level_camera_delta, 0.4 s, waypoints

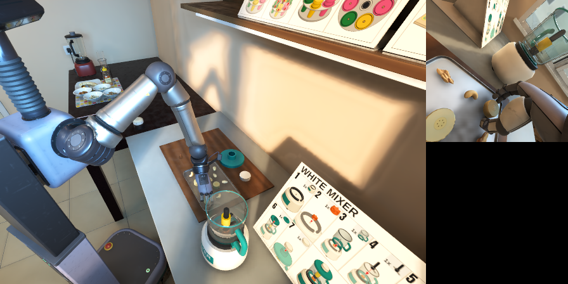R -25 697 518, 0 100 0, 23 0 -97, 42, tips 13 12 104, 20 67 105, 6 67 106, -8 34 55. Base. Camera 726, 0 62 78, 100 1 0

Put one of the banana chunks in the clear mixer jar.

R500503500500499500493t500505500i500495500m500494500r500500499 B500500500
